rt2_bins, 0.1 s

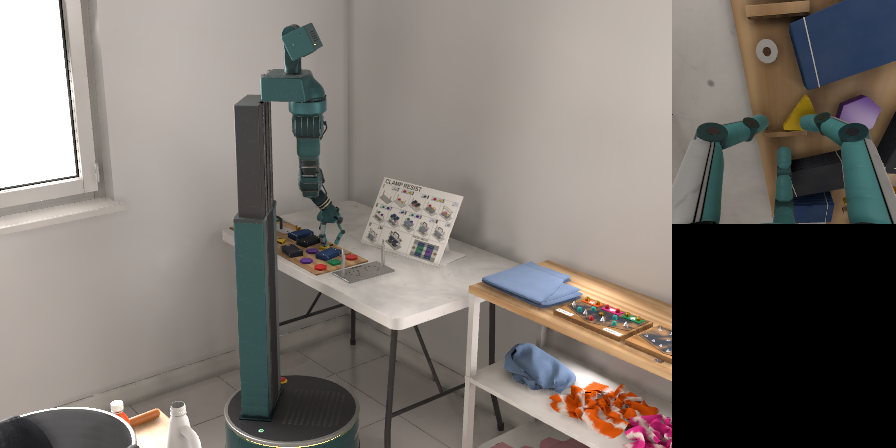R 81 462 33, 0 0 -100, -99 -17 0, 44, tips 0 -30 152, 26 15 152, -26 15 153. Base. Camera 601 -2987 1288, -13 94 -32, 99 14 0

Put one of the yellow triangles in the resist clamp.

0 127 127 128 128 128 128 179 128 128 128 128 128 128 128 128 128 128 128 128
